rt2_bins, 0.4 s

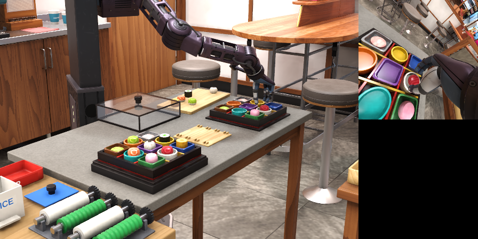R 469 -448 80, 0 -1 -100, 95 30 -1, 38, tips 12 14 105, 20 65 105, 6 65 105, -8 34 55, -18 33 49. Base. Camera -461 -1998 607, 34 88 -32, 93 -36 -1

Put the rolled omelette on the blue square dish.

0 67 190 135 129 128 198 135 128 128 128 128 128 128 128 128 128 128 128 128 128 128 128 128 128 128
